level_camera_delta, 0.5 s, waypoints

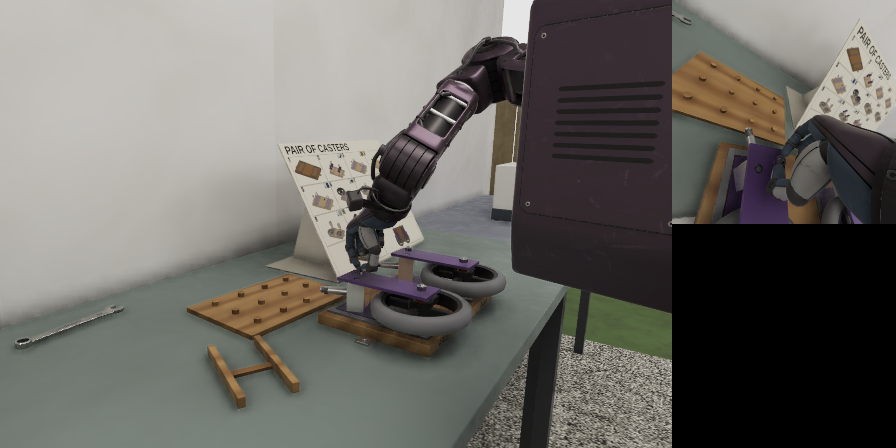R 43 227 715, -1 100 0, -43 0 90, 8, tips 16 24 91, 15 50 93, 5 38 53, -8 34 47, -18 34 43. Base. Camera 307, 0 21 98, 100 -1 0

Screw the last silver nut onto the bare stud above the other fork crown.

R497500500500394499503t499499500i499506499m500498509r500498506l501499506 B500500500
